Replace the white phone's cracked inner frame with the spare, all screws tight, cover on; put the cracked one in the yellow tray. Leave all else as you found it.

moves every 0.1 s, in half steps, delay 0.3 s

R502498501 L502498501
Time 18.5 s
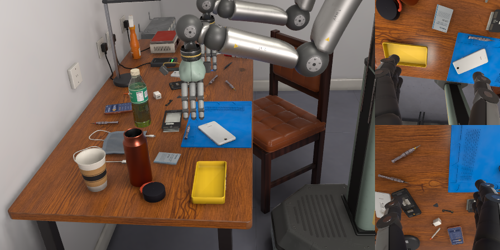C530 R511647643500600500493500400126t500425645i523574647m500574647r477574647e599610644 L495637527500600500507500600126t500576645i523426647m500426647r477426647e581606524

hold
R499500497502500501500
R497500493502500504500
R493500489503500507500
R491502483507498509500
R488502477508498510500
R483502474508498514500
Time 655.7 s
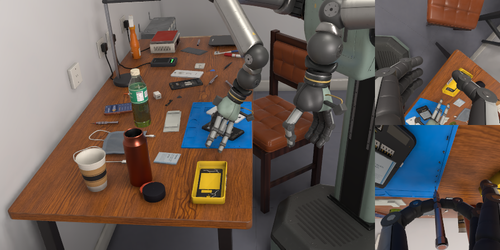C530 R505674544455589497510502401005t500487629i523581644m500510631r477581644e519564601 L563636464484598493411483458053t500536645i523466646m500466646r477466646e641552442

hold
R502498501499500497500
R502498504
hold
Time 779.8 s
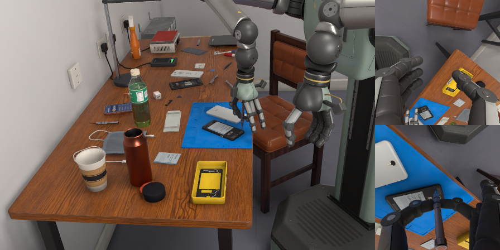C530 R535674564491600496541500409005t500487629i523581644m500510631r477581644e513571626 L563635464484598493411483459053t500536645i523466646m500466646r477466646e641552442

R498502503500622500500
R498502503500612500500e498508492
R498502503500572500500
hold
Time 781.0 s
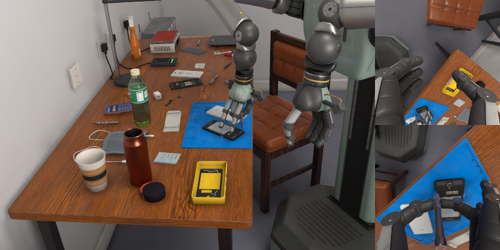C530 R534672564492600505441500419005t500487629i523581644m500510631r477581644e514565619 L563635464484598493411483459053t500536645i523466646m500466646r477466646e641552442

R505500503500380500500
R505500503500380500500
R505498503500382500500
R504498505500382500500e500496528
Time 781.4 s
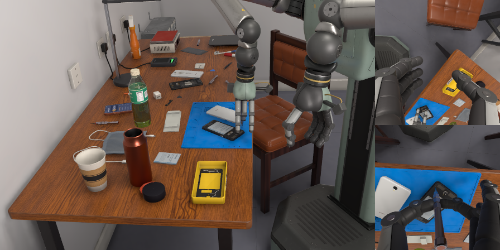C530 R535672564491600498524500403005t500487629i523581644m500510631r477581644e515564623 L563635465484598493411483459053t500536645i523466646m500466646r477466646e641552442

R502498504500382500500
R501498505500382500500e502494520
R501500505500382500500
R501498505498382499500e505492512
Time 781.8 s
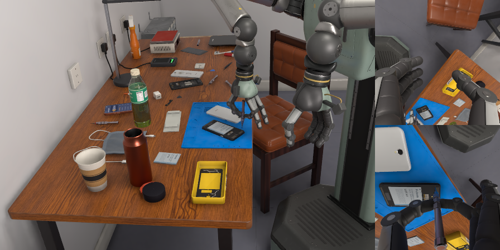C530 R536672564497600492595501467005t500487629i523581644m500510631r477581644e515563629 L563635465484598493411483459053t500536645i523466646m500466646r477466646e641552442

R501498505498380499500
R500498504500380500500
R499500506500380500500e505486484
R497500505500380500500
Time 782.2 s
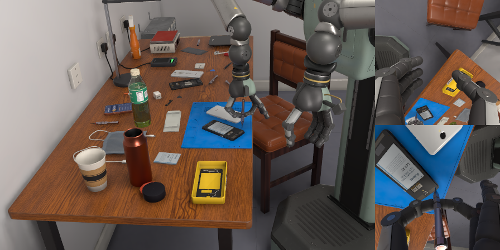C530 R536672565504600492585500553005t500487629i523581644m500510631r477581644e516561632 L563636465484598493411483459053t500536645i523466646m500466646r477466646e641552442

R498498503500382500500
R497498501500382500500
R497498501498380499500e500500477
R497498501498382499500e499504478
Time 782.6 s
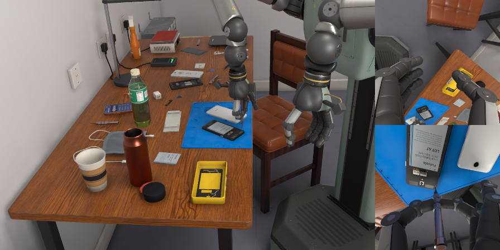C530 R535672566508600498523500597005t500487629i523581644m500510631r477581644e517558628 L563636465484598493411483458053t500536645i523466646m500466646r477466646e641552442

R497500501500382500500
R498498499499382502500
R498498499499382502500e508486470
R498498499500382500500e502500478
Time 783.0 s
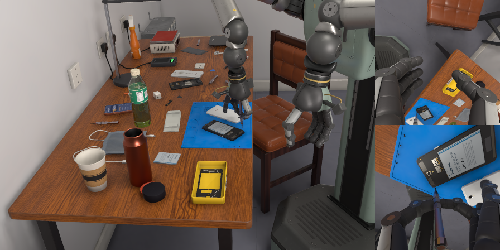C530 R535672566507600505439500579005t500487629i523581644m500510631r477581644e518557621 L563636465484598493411483459053t500536645i523466646m500466646r477466646e641552442

R501500498500382500500
R501500498500388500500
R500498500500430500500
R502498501
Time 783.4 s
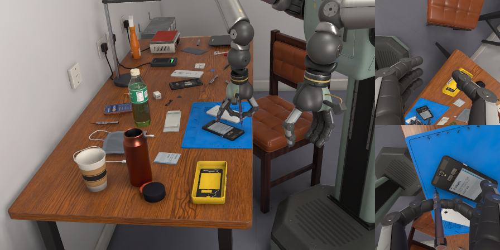C530 R534672565499600508400499492005t500487629i523581644m500510631r477581644e519555616 L563636464484598493411483459053t500536645i523466646m500466646r477466646e641552442

R501498503500496500500
hold
hold
R503508502
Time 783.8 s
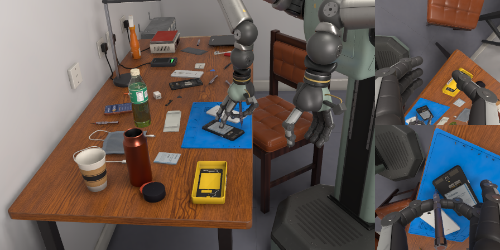C530 R534672565497600508404499471005t500487629i523581644m500510631r477581644e520553614 L563636464484598493411483459053t500536645i523466646m500466646r477466646e641552442

R502516504
R501512503
R501502503500508500500
R502502504500550500500
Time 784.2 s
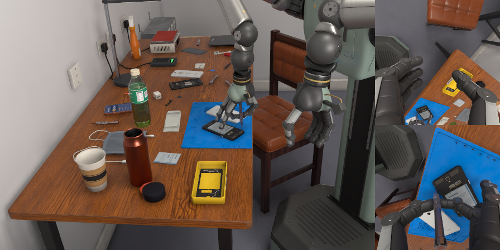C530 R534674565497600509404499471005t500487629i523581644m500510631r477581644e519555613 L563636464484598493411483458053t500536645i523466646m500466646r477466646e641552442

R501502505498594499500e490518520
R500502507498614499500
R503502507500620500500
R504502505500622500500
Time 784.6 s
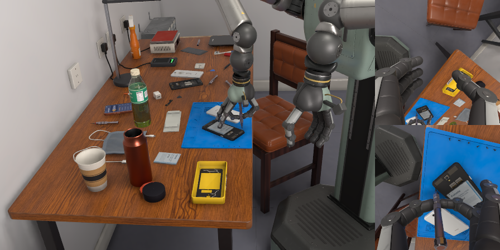C530 R534674565501600508401500517005t500487629i523581644m500510631r477581644e518556616 L563636464484598493411483458053t500536645i523466646m500466646r477466646e641552442

R504502505500622500500
R504502505500620500500e491528532
R505502503500618500500
R505502503500620500500
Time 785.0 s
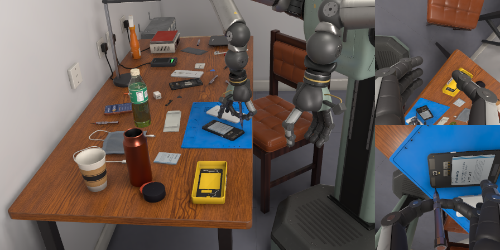C530 R535674566507600504443500582005t500487629i523581644m500510631r477581644e515563624 L563636464484598493411483459053t500536645i523466646m500466646r477466646e641552442

R506502501500620500500e494524529
R506504501500620500500
R504502500500618500500
R504502500500620500500e496516514
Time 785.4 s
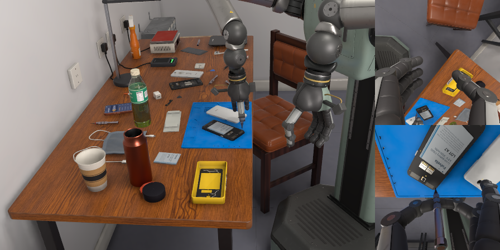C530 R536674566508600497527501596005t500487629i523581644m500510631r477581644e514567631 L563636465484598493411483459053t500536645i523466646m500466646r477466646e641552442

R504504498500620500500
R504502498501620498500
R503502499501622498500e497510489
R501504498500622500500
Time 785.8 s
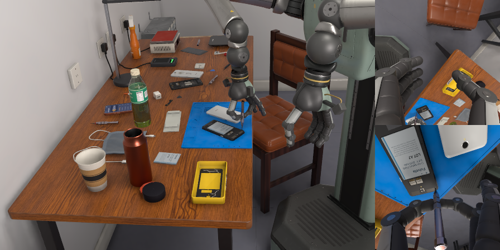C530 R536674565503600491592501540005t500487629i523581644m500510631r477581644e513571634 L563636465484598493411483459053t500536645i523466646m500466646r477466646e641552442

R501504498500620500500
R500502500500618500500e497506473
R498502499500620500500
R498504499500620500500e500502465
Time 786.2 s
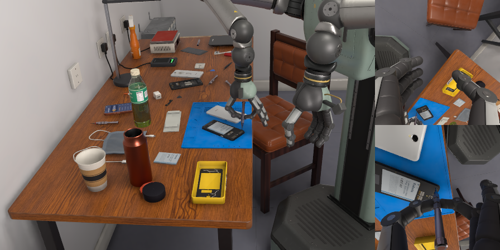C530 R536674564496600492588500453005t500487629i523581644m500510631r477581644e513573631 L563635464484598493411483458053t500536645i523466646m500466646r477466646e641552442

R497502501500620500500e506486459
R498502503500620500500e505484468
R498504503500620500500
R498502503500620500500e504490477
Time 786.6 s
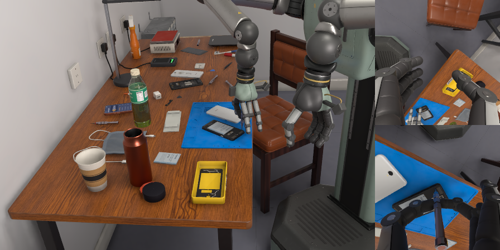C530 R535674564491600498519500402005t500487629i523581644m500510631r477581644e513571624 L563636465484598493411483459053t500536645i523466646m500466646r477466646e641552442

R497502505500612500500e504486481
R500502504500570500500
R502502504500526500500
hold
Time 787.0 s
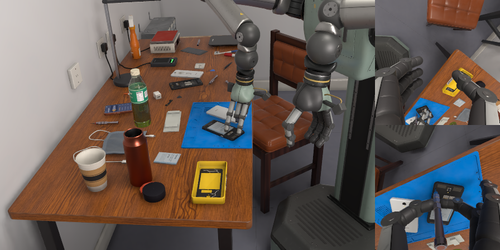C530 R534674564492600505437499422005t500487629i523581644m500510631r477581644e514569620 L563635464484598493411483459053t500536645i523466646m500466646r477466646e641552442

R501502503
hold
R501494503
R501488503500492500500
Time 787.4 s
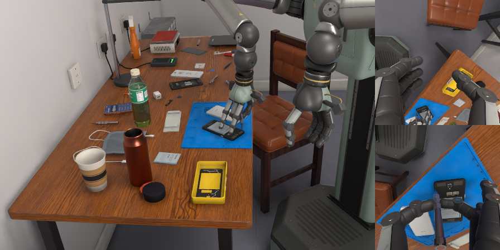C530 R534674564493600506429499430005t500487629i523581644m500510631r477581644e513569619 L563636464484598493411483459053t500536645i523466646m500466646r477466646e641552442

R502488501500450500500
R504494500498406499500e505484508
R504498500498386499500
R504498500500382500500
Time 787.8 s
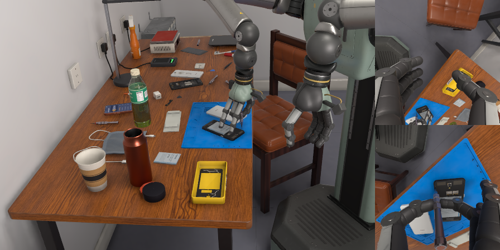C530 R534672564492600504449500414005t500487629i523581644m500510631r477581644e514568620 L563636464484598493411483459053t500536645i523466646m500466646r477466646e641552442

R506498501500382500500e503488518
R505498503500382500500
R504498505500380500500
R504500505500382500500e500496528
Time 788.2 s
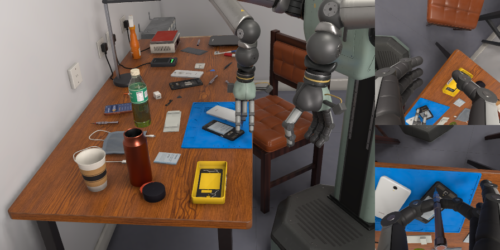C530 R535672564491600497534500406005t500487629i523581644m500510631r477581644e515565623 L563636464484598493411483458053t500536645i523466646m500466646r477466646e641552442

R504500505500382500500
R502498504500382500500
R501498505500382500500e502492520
R500498507500380500500
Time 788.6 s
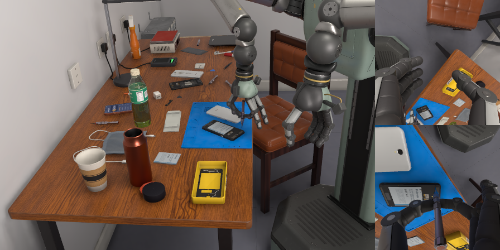C530 R536672564496600492590500457005t500487629i523581644m500510631r477581644e515564629 L563635465484598493411483459053t500536645i523466646m500466646r477466646e641552442

R499498506500380500500e503488502
R500498504498382499500
R498498503498382499500e505486487
R498500503500380500500
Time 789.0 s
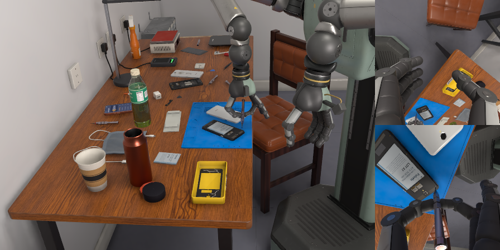C530 R536672565503600492590500544005t500487629i523581644m500510631r477581644e516562632 L563635465484598493411483459053t500536645i523466646m500466646r477466646e641552442

R498498503500380500500
R498498503500382500500e501498475
R499500502499382502500
R497500501500382500500
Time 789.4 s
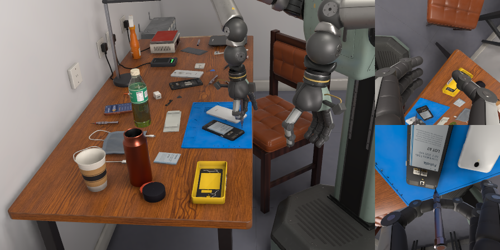C530 R535672566509600498522500597005t500487629i523581644m500510631r477581644e517558628 L563636465484598493411483459053t500536645i523466646m500466646r477466646e641552442

R496498500500382500500
R498498499498382499500e504498474
R499498497498382499500
R498498499500382500500
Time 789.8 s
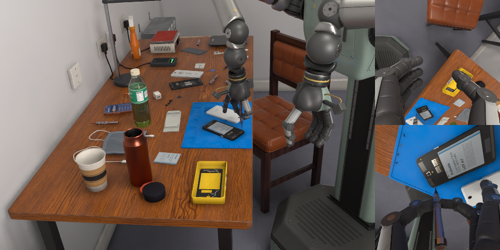C530 R534672566506600506430500571005t500487629i523581644m500510631r477581644e518556621 L563636464484598493411483459053t500536645i523466646m500466646r477466646e641552442

R501498498499382502500
R503498499500390500500
R502498501500432500500
R499498502500474500500
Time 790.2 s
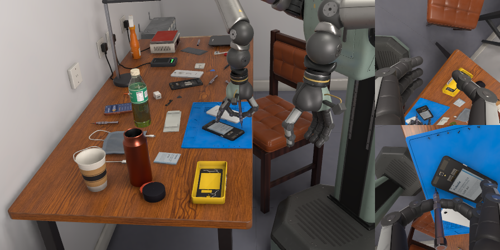C530 R534672565499600508400499491005t500487629i523581644m500510631r477581644e520554615 L563636464484598493411483459053t500536645i523466646m500466646r477466646e641552442

hold
R501500503
hold
hold
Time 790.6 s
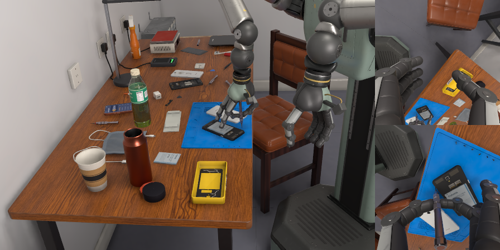C530 R534672565497600508404500470005t500487629i523581644m500510631r477581644e521552614 L563636464484598493411483459053t500536645i523466646m500466646r477466646e641552442

R502508501
R503516502
R502512501
R502504501500508500500
R502504504500550500500
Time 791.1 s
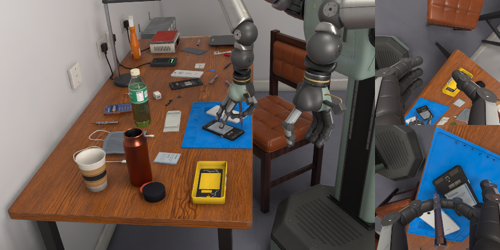C530 R534674565497600508404500471005t500487629i523581644m500510631r477581644e520553613 L563636464484598493411483459053t500536645i523466646m500466646r477466646e641552442

R500504507500594500500
R500504507498614499500e485524529
R503504507500620500500
R505504508500620500500
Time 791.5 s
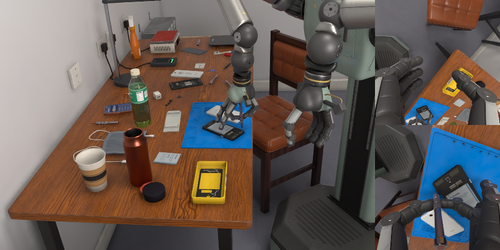C530 R534674565499600509400499495005t500487629i523581644m500510631r477581644e519556615 L563636464484598493411483458053t500536645i523466646m500466646r477466646e641552442

R506504506500622500500
R506504506500620500500e487528537
R505504503500618500500e490524536
R505504503500620500500
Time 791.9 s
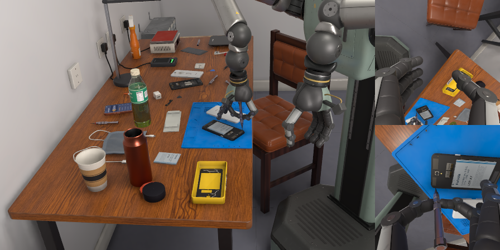C530 R535674566506600506433500575005t500487629i523581644m500510631r477581644e516561623 L563636464484598493411483459053t500536645i523466646m500466646r477466646e641552442

R506504501500620500500
R506504501500618500500e494522526
R504504500500620500500
R504502500500620500500
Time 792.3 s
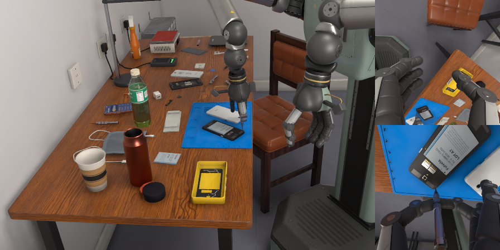C530 R536674566508600498516501599005t500487629i523581644m500510631r477581644e514567631 L563636465484598493411483458053t500536645i523466646m500466646r477466646e641552442

R504502500501620498500e497516505
R503502499501620498500
R501502498500620500500
R501502498500620500500e498510480
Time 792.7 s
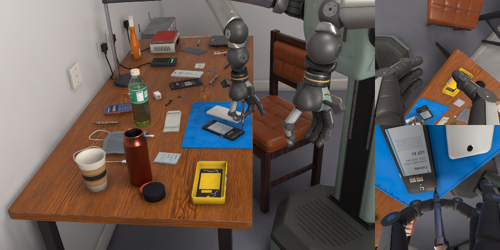C530 R536674565503600491592501540005t500487629i523581644m500510631r477581644e513570634 L563636465484598493411483459053t500536645i523466646m500466646r477466646e641552442

R501502498500620500500
R498502499500618500500
R498502499500618500500e500508465
R497502501502620501500
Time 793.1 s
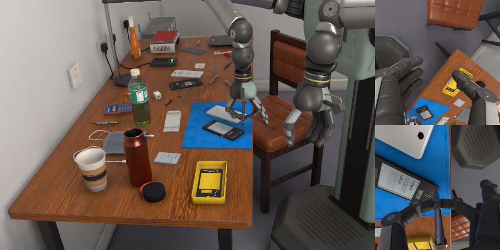C530 R536674564496600491593500463005t500487629i523581644m500510631r477581644e513572631 L563635465484598493411483459053t500536645i523466646m500466646r477466646e641552442

R497502501500622500500e502496466
R496502502500620500500e505482468
R497502505500618500500e505488473
R497502505500620500500e503492479
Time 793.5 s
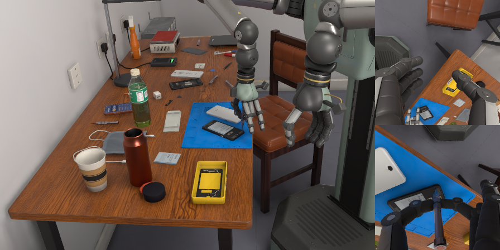C530 R535674563491600498519499402005t500487629i523581644m500510631r477581644e513572624 L563636464484598493411483458053t500536645i523466646m500466646r477466646e641552442

R497502505500612500500e504488481
R497502505500570500500
R500502504500526500500
hold
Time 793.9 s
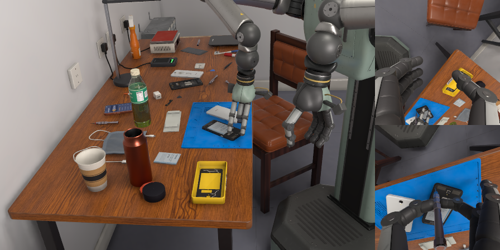C530 R535674564492600504446499416005t500487629i523581644m500510631r477581644e514569619 L563635464484598493411483459053t500536645i523466646m500466646r477466646e641552442

hold
R501494503
R499486502500492500500
R500488500500452500500e505480503
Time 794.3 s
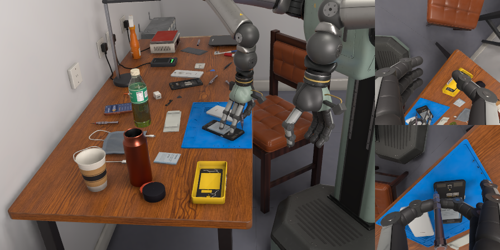C530 R534674564493600506429499429005t500487629i523581644m500510631r477581644e514569619 L563636464484598493411483459053t500536645i523466646m500466646r477466646e641552442

R503494502500406500500
R506496501500384500500
R506498501500382500500e502492513
R503500502500382500500
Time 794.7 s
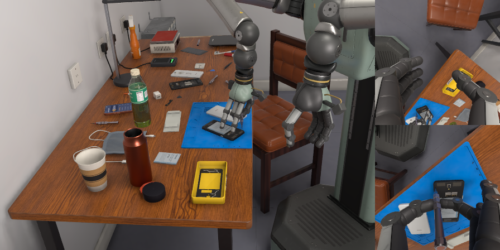C530 R534673564492600504449499414005t500487629i523581644m500510631r477581644e515565620 L563636465484598493411483459053t500536645i523466646m500466646r477466646e641552442

R503498502500382500500e501490526
R504498505500380500500
R504498505500382500500e501496526
R504498505498382499500
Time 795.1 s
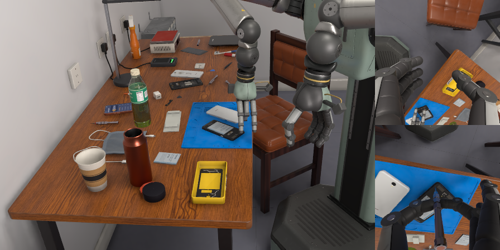C530 R535672564492600496545500410005t500487629i523581644m500510631r477581644e515564624 L563636464484598493411483458053t500536645i523466646m500466646r477466646e641552442

R504500505498382499500e503494523
R501500505500380500500
R501498505500380500500
R500498504500382500500e503488502
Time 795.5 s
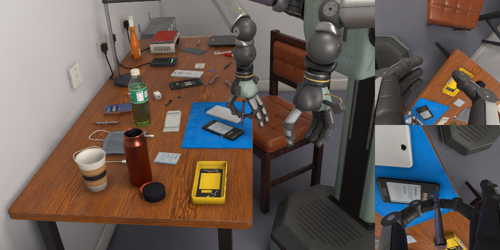C530 R536672564498600491598500478005t500487629i523581644m500510631r477581644e515562630 L563636465484598493411483459053t500536645i523466646m500466646r477466646e641552442

R499498506500380500500
R500498504500380500500e505484484
R498498503497380501500
R496500502498382499500e501498479
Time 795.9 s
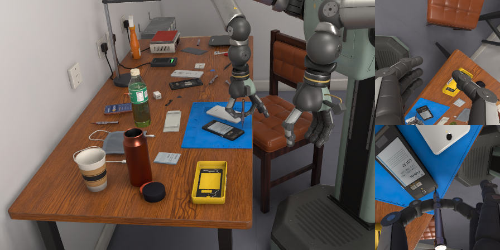C530 R536672565504600493585500553005t500487629i523581644m500510631r477581644e516560630 L563636465484598493411483459053t500536645i523466646m500466646r477466646e641552442

R496500502500382500500
R499500502500380500500
R497498501499382502500e503498472
R497498501500382500500e498508476
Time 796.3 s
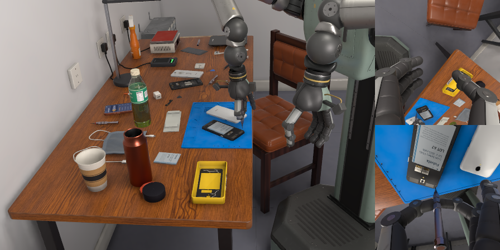C530 R535672566509600499512500599005t500487629i523581644m500510631r477581644e517558626 L563635465484598493411483459053t500536645i523466646m500466646r477466646e641552442

R497498501500380500500
R498498499500380500500
R499498497500382500500e515476463
R502498497500382500500
